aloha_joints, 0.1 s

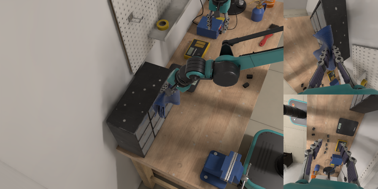R joints -9 30 102 0 90 -81, 624 -88 439, 0 0 -100, 100 -1 0, 60. L joints 16 26 115 10 59 70, 698 334 419, 53 0 -85, 85 -1 53, 10. Torso joints 310. Camera 340 890 1366, 39 -43 -82, -87 -48 -16
[0.286, 0.449, 2.004, 0.177, 1.033, 1.229, 0.09, -0.150, 0.520, 1.774, 0.001, 1.568, -1.410, 0.51, 0.310]

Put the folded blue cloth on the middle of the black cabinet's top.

[0.284, 0.460, 1.997, 0.175, 1.034, 1.232, 0.05, -0.150, 0.521, 1.774, 0.001, 1.568, -1.410, 0.51, 0.310]
